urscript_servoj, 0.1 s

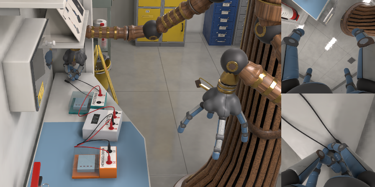R joints 53 47 -55 63 36 -89 48, 744 -565 22, 7 -1 -100, 58 -82 5, 0, tips 0 34 122, 11 0 179, 0 44 180, -11 0 179. L joints -76 -63 102 144 82 -113 106, 372 455 318, 9 -5 -99, -31 -95 2, 195, tips 0 110 179, 110 0 179, 0 -110 179, -110 0 179. Torso joints 485. Base. Camera 911 1438 1127, -23 -82 -52, -97 25 3
servoj([0.9273, 0.8118, -0.9534, 1.1035, 0.6339, -1.5616, 0.8456]) # right
rq_move(255) # right
set_thumb([0.000, 0.034, 0.122]) # right
set_index([0.011, 0.000, 0.179]) # right
set_middle([0.000, 0.044, 0.180]) # right
set_ring([-0.011, 0.000, 0.179]) # right
servoj([-1.3190, -1.0936, 1.7872, 2.5071, 1.4280, -1.9714, 1.8485]) # left
rq_move(0) # left
set_thumb([0.000, 0.110, 0.179]) # left
set_index([0.110, 0.000, 0.179]) # left
set_middle([0.000, -0.110, 0.179]) # left
set_ring([-0.110, 0.000, 0.179]) # left
set_torso([0.485])
set_base([0.000, 0.000, 0.0000])

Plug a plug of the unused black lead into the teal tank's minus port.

servoj([0.9851, 0.7617, -0.9603, 1.2137, 0.5991, -1.5363, 0.8535]) # right
set_index([0.000, 0.000, 0.172]) # right
set_middle([0.000, 0.044, 0.179]) # right
set_ring([0.000, 0.000, 0.172]) # right
servoj([-1.3175, -1.0937, 1.7882, 2.5085, 1.4293, -1.9717, 1.8485]) # left
set_base([0.000, 0.000, -0.0004])
